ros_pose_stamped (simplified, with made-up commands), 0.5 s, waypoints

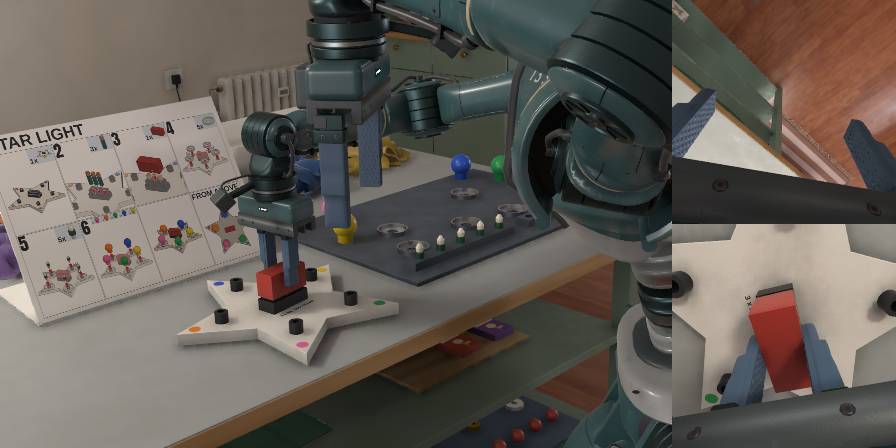R 498 -107 68, -1 0 -100, 90 -43 -1, 30. L 268 318 329, 0 0 -100, 0 100 0, 110. Base. Camera 71 1070 562, 26 -91 -32, -96 -26 -5
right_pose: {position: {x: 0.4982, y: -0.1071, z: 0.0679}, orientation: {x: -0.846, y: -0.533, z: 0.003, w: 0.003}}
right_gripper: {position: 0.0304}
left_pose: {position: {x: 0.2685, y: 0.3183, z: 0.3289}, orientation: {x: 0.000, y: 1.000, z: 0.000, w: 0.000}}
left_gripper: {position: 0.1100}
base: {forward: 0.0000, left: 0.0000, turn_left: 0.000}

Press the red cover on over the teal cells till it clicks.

right_pose: {position: {x: 0.4973, y: -0.1076, z: 0.0513}, orientation: {x: -0.846, y: -0.533, z: 0.003, w: 0.003}}
right_gripper: {position: 0.0000}
left_pose: {position: {x: 0.2685, y: 0.3184, z: 0.3289}, orientation: {x: 0.000, y: 1.000, z: 0.000, w: 0.000}}
